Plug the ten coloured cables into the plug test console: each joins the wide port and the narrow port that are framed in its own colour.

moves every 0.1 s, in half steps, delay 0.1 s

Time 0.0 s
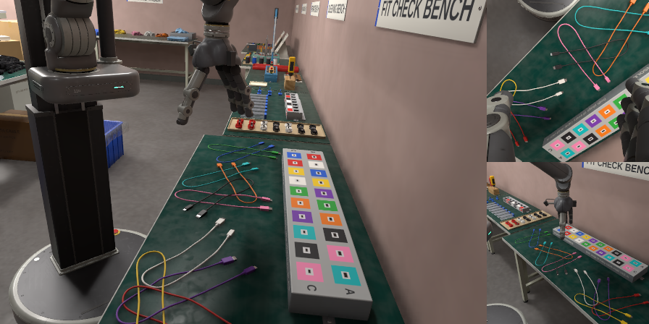C523 R486559470500600500576500565152t500408676i530590678m500590678r470590678e409440507

hold
Ri500503499r500503499
Ri500513494r500513494
Ri500520490r500520490
Ri500528482r500528482
Ri500522485r500522485
Ri500515489r500515489
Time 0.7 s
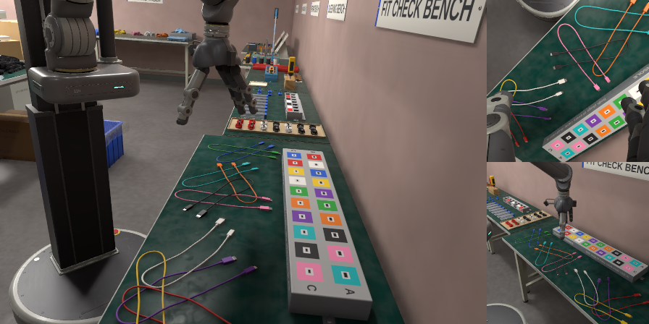C523 R486559470500600500576500565152t500408676i530609669m500590678r470609669e409440507

Ri500508494r500508494
hold
Rt500501500m500499500
R500496500t500509500m500491500
R500492500t500512500m500488500
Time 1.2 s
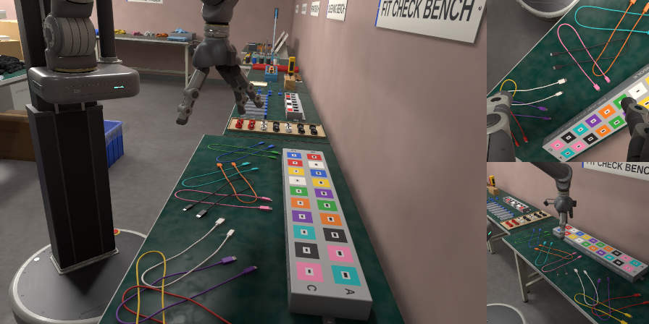C523 R486559470500600500576500565152t500407676i530625657m500590678r470625657e409440507

R500492500t500511500m500489500
Rt500509499m500490499
Rt500508499m500489499
Rt500507500m500489500
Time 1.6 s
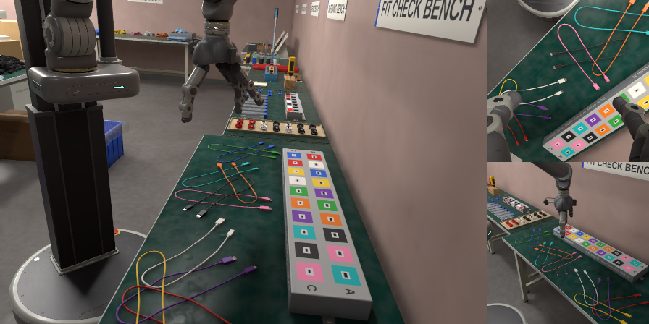C523 R486558470500600500576500565132t500420676i530625657m500576679r470625657e409440507

Rt500507500m500488500
Rt500507500m500488500 B500500498
Rt500507500m500488500 B500500488
Rt500508500m500488500 B500500472
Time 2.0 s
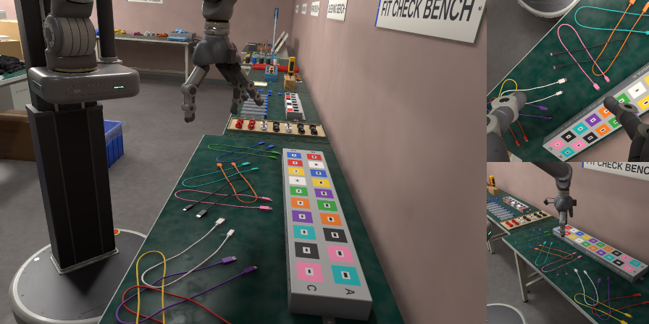C523 R486558470500600500576500565110t500428676i530625657m500562678r470625657e409440507

R497500497t500508499m500488499 B500500457
Rt500509500m500488495 B500500445
R497500497t500510500m500488489 B500500437
Rt500510500m500487483 B500500433
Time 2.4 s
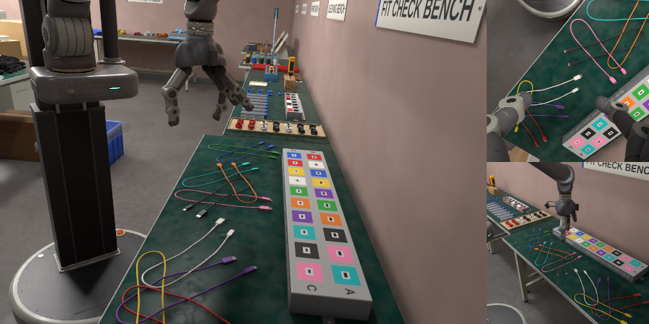C523 R476558455500600500583500556087t500437676i530625657m500547677r470625657e404440502

Rt500510500m500489487 B500500433
Rt500509499m500490492 B500500436
Rt500511493m500490498 B500500443
Rt500512488m500494499 B500500455
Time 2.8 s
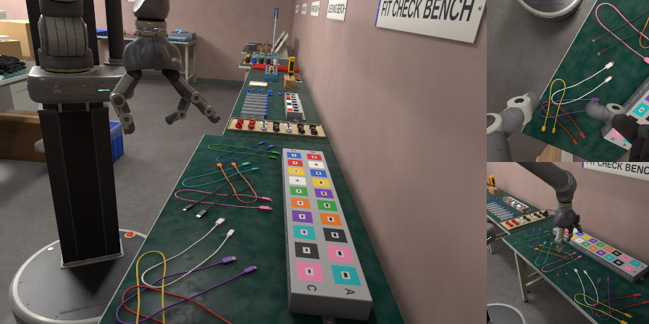C523 R452558432500600500594500535059t500449676i530625657m500531660r470625657e391440493

Rt500512484m500495500 B500500468
R504500502t500513487m500495500 B500500484
Rt500510492 B504500496
R503500504t500507497 B513500501
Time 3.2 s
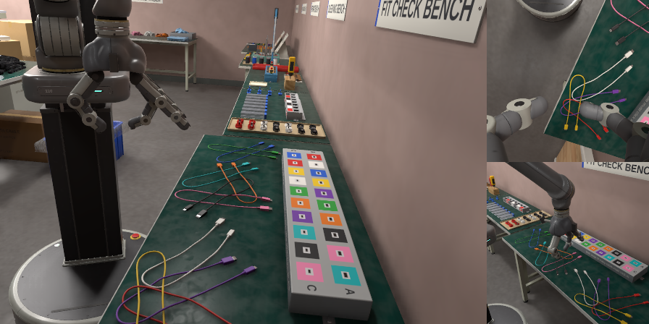C523 R442558425500600500596500527038t500463661i530625657m500525660r470625657e388440491

R501500498t500505500 B525500501
Rt500505501 B537500501
Rt500503501 B547500500
Rt500505498i500498502m500494497r500498502 B554500500
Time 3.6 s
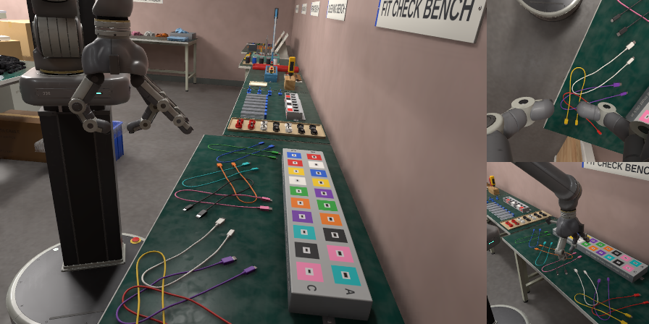C523 R445558416500600500596500528027t500471658i530625657m500522660r470625657e391440482

Rt500504500i500500499m500500501r500500499 B559500500
Rt500504498i500499501m500495498r500499501 B562500500
Rt500507497i500496504m500490495r500496504 B561500499
Rt500501501i500504497m500502501r500504497 B558500499
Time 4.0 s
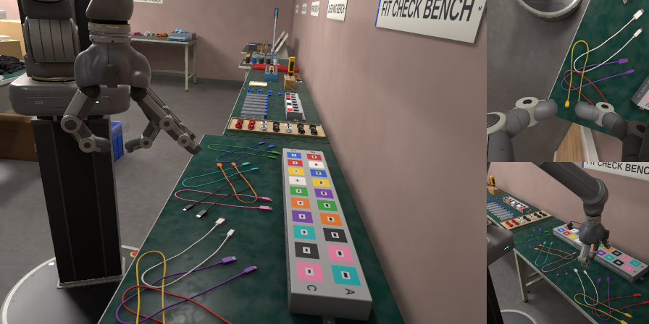C523 R452558391500600500596500528021t500475657i530622659m500519659r470622659e398440457

Ri500503497r500503497 B552500500
Rt500498502 B544500500
B534500500
Ri500503497r500503497 B523500500
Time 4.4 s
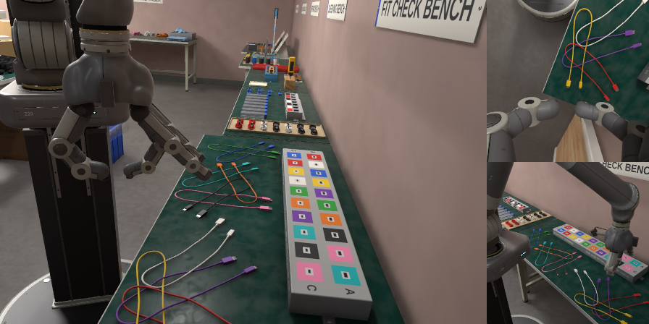C523 R459558368500600500596500527020t500477658i530623659m500520660r470623659e404440434

Rm500501500 B510500500
B502500503
B499500511
B499500521
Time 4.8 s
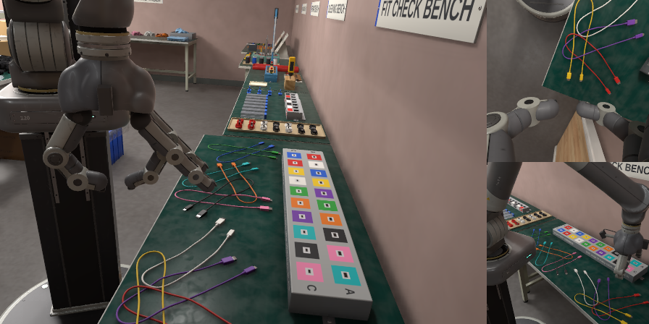C523 R461558362500600500596500528022t500476658i530622659m500521660r470622659e406440428

R502502501 B500500530
B501500538
R502498501 B500500546
B500500553
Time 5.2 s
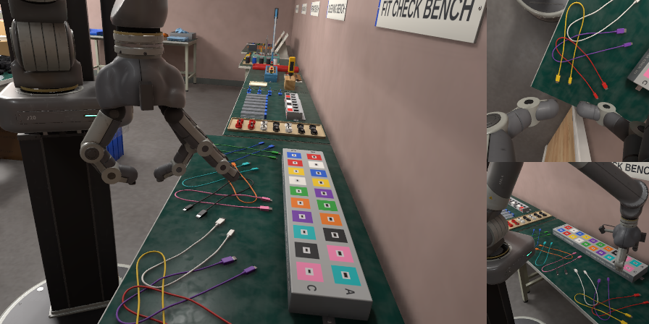C523 R473558371500600500593500538022t500476658i530622659m500522660r470622659e413440432

R501500503 B500500560
B500500566
R502500501 B500500570
B500500573
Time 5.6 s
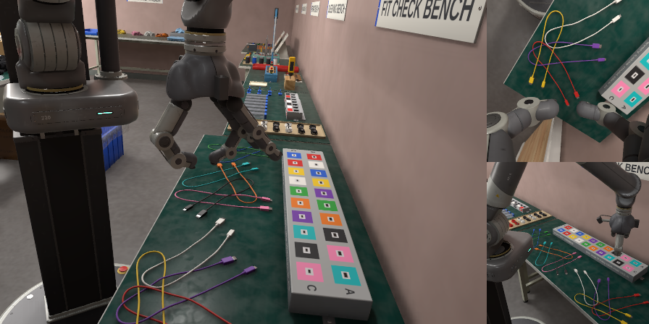C523 R493558392500600500584500555022t500476658i530622659m500522660r470622659e423440440

B500500576
B500500578
B500500579
B500500579
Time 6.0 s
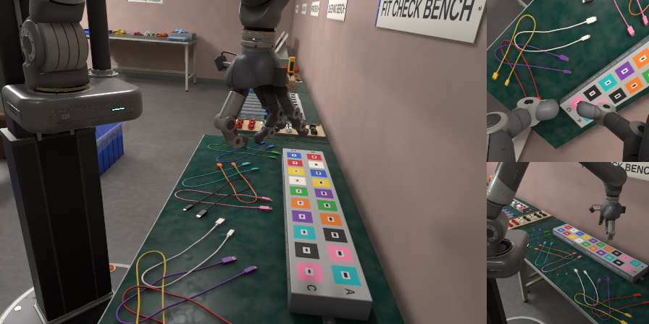C523 R510558417500600500571500571022t500476658i530622659m500522660r470622659e430440448

B500500577
B500500574
B500500571
B500500567
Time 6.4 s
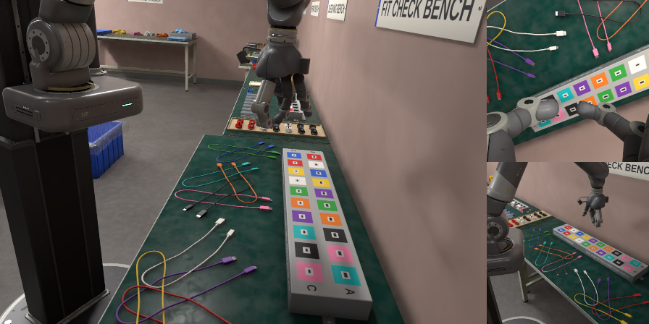C523 R523558454500600500549500587022t500476658i530622659m500522660r470622659e439440464

B500500561
B500500554
R500500498 B500500547
B500500540
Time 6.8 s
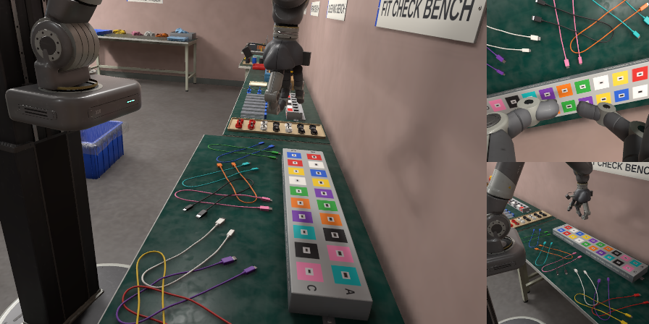C523 R526558478500600500534500594022t500476658i530622659m500522660r470622659e441440472

R500500498 B500500531
B500500522
B500500513
R500500496
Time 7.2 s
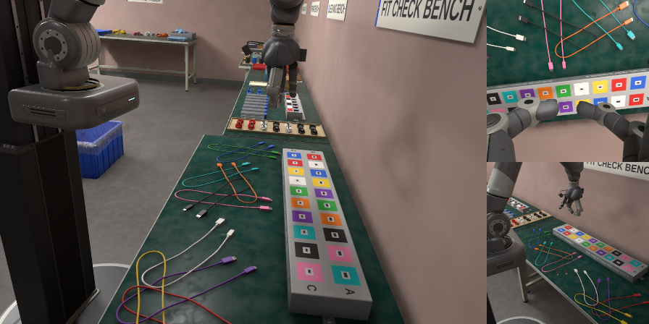C523 R526558492500600500524500597022t500476658i530622659m500522660r470622659e442440478

hold
hold
hold
R500496500
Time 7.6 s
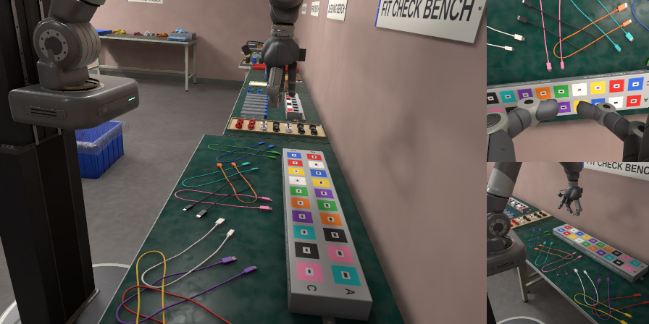C523 R526558493500600500524500597022t500476658i530622659m500522660r470622659e442440478

R498474498500502498500
R498456494500510496500
R494462492501530490500
R491484488503550484500
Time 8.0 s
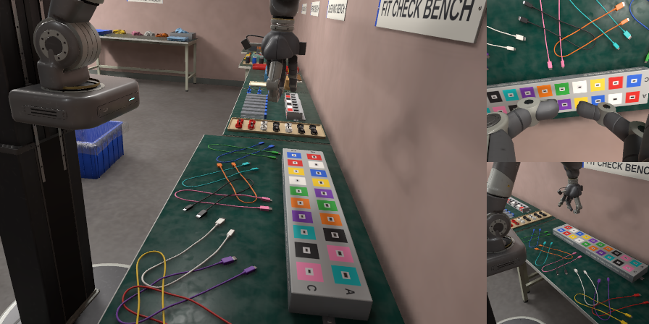C523 R526553492502600500527500596022t500476658i530622659m500522660r470622659e438438479

R489502487505560480500
R489514487507562476500
R489526487511564475500
R489532485513564477500
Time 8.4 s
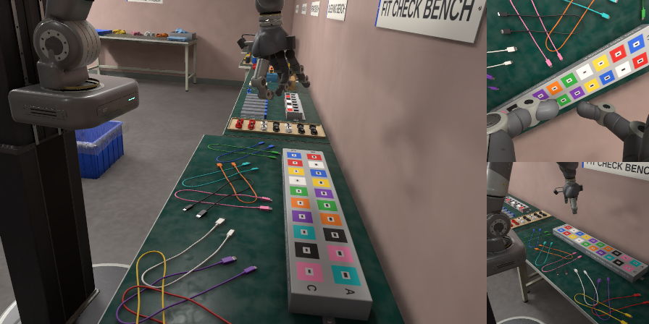C523 R525552490517599500564489576022t500476658i530622659m500522660r470622659e428434480

R489538483517562477500
R487542485519560475500
R487546485521560475500
R491550486525560475500
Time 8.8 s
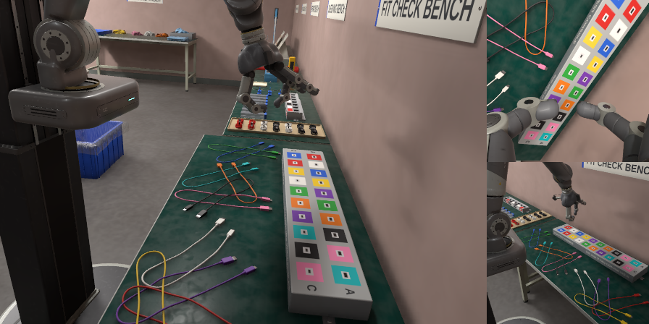C523 R522561486534594499588468535022t500476658i530622659m500522660r470622659e423432481

R497554486529558476500
R501558486531556476500
R507562486531554476500
R511566485533552476500
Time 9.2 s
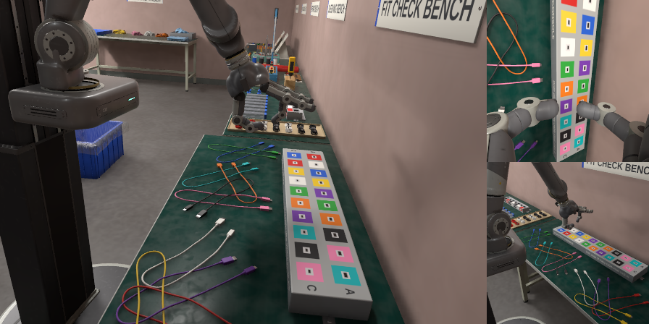C523 R522572483551586499585450485022t500476658i530622659m500522660r470622659e428433484

R511572483535550476500
R509576483539548476500
R505582486539546476500
R499584486539542476500e610582454
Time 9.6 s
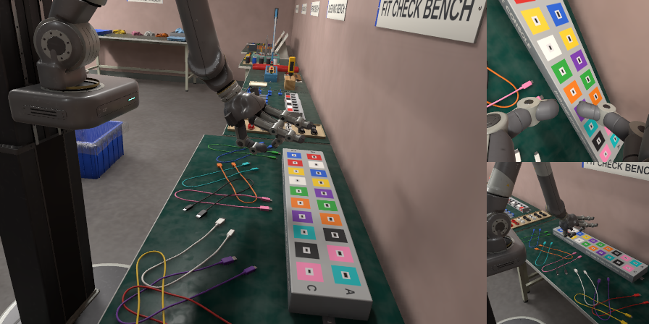C523 R525587479565576498561447441022t500476658i530622659m500522660r470622659e446442480

R491584488541538478500e606594464
R487582489541536478500e601604481
R481578491539532480500e593612479
R476574493537528480500e580618462
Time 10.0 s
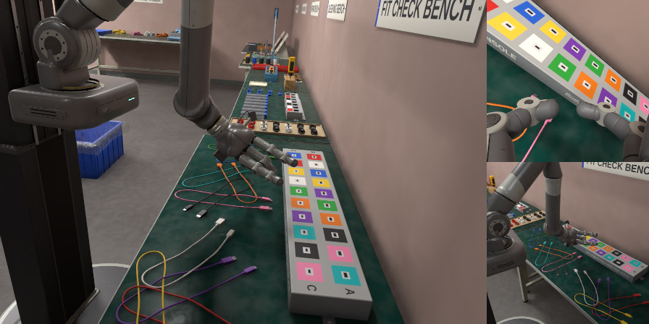C523 R524605476576565498529462412022t500476658i530622659m500522660r470622659e469462473

R470564494533524482500e563614447
R466550496521516489500
R472532499512508493500
R486514501
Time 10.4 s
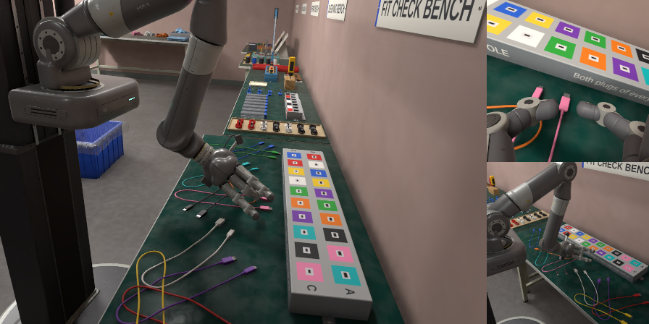C523 R517619475583556497509482402022t500476658i530622659m500522660r470622659e482485464

hold
hold
R512506497
R524514497500500502500
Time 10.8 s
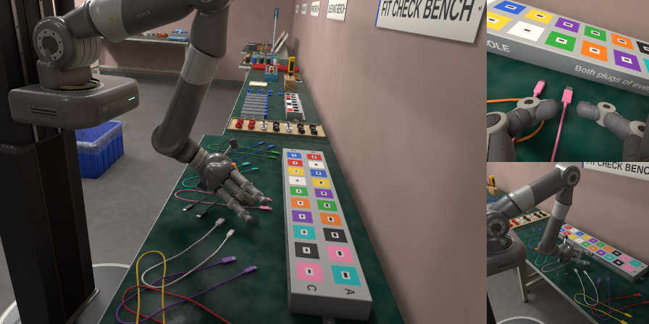C523 R516621475583555498508484402022t500476658i530622659m500522660r470622659e484489461

R528518499500498504500
R524518499
R514518499500500502500
R506518500500500502500
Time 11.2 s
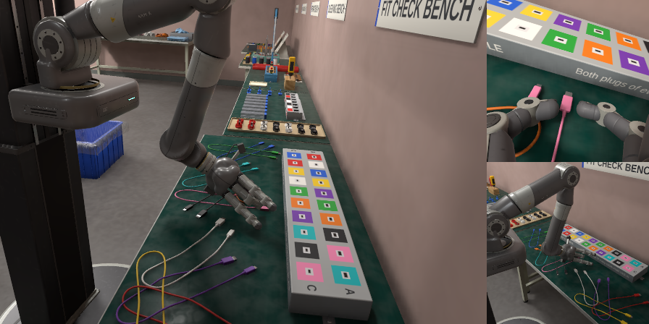C523 R521625474583556498509484402022t500476658i530622659m500522660r470622659e484490462

R502516500
R502512500
R500508498
Rt500504500i500502498m500496500r500503498
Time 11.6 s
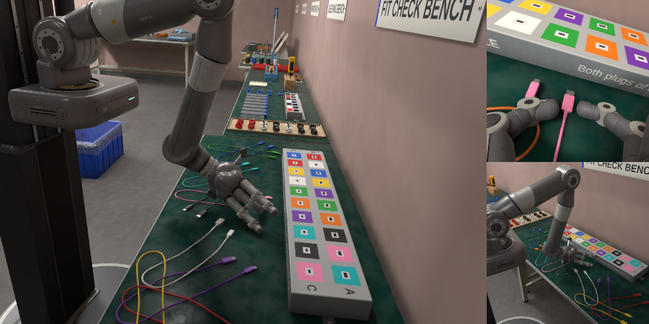C523 R522627475582557499509485402022t500476658i530622659m500522660r470622659e485492462

Rt500505501m500495500
Rm500495500
Rt500505500i500503497m500495500
Rt500499500m500495500
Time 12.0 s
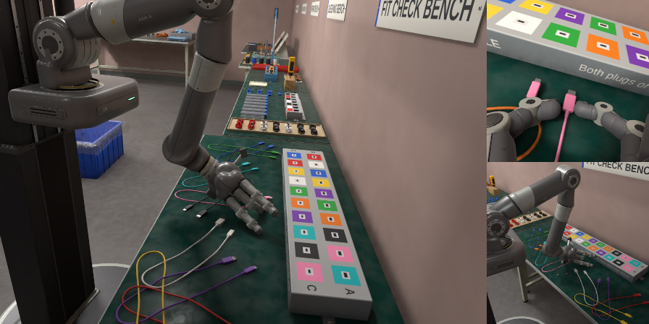C523 R522628475582557500509486401015t500479658i530621660m500518660r470624657e485492462

Rt500499499m500495500
Rm500495500
Rm500495500
Rm500495500
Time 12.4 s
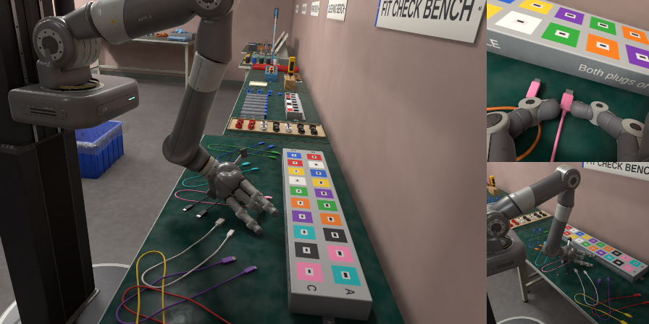C523 R522628475582557499509486401011t500478658i530621661m500512660r470625657e485492462

Rt500502500m500499499
Rt500505499i500503497m500496498r500498502
Rt500507498i500499500m500493496r500493506
Rt500508497i500495504m500491495
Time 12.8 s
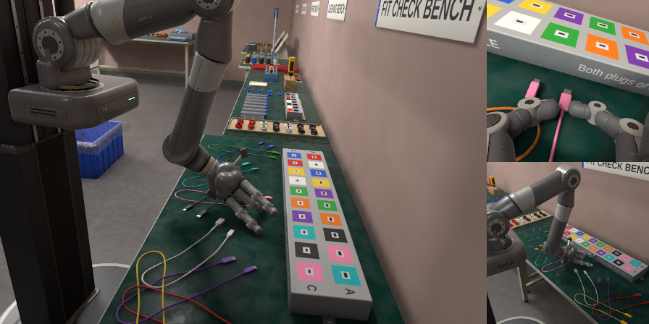C523 R522628475582557499509486401010t500477658i530621661m500511661r470624657e485492462

Ri500493505r500492506
Ri500494504r500492506
Ri500497502r500492506
Ri500499500r500492506
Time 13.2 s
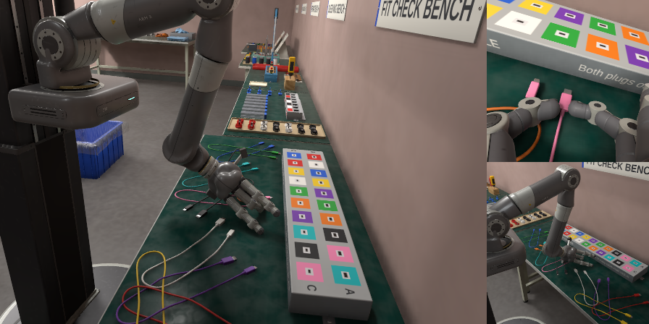C523 R522628475582557499509485402010t500477658i530607671m500511661r470618662e485492462

R502502496t500509496i500503498m500489493
R502478494t500514493i500505496m500481488r500492506
R505450488496498500500t500519490i500506496m500474482r500492505e477442513
R513432477480486503500t500517490i500504497m500476483r500492505
